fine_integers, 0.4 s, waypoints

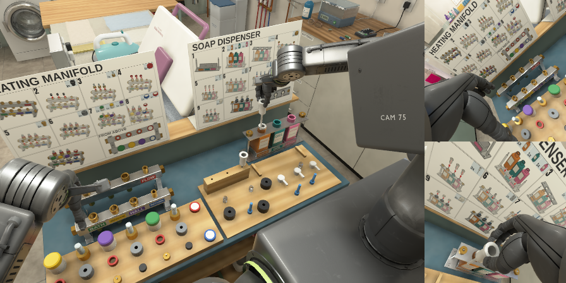R 574 -218 296, -1 0 -100, 97 -25 -1, 22, tips 12 20 104, 21 53 106, 5 56 105, -8 35 48, -18 33 44. L 401 347 332, 0 0 -100, -100 0 0, 81, tips 13 10 103, 18 -89 104, 3 -90 105, -11 -90 102, -24 -88 86. Base. Camera 17 250 794, 64 -33 -69, -45 -89 1
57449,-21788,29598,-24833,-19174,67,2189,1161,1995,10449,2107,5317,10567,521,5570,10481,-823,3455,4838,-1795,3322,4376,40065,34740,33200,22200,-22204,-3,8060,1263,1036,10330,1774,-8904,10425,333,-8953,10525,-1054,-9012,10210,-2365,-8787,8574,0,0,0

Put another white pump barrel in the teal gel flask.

60902,-32418,30084,-24894,-19185,71,688,1393,3603,10044,1918,4473,10326,500,4927,10228,-823,3549,4743,-1782,3369,4327,40058,34709,33214,22204,-22200,-11,8060,1262,1036,10330,1774,-8904,10425,333,-8953,10525,-1054,-9012,10210,-2365,-8787,8574,-20,8,-6
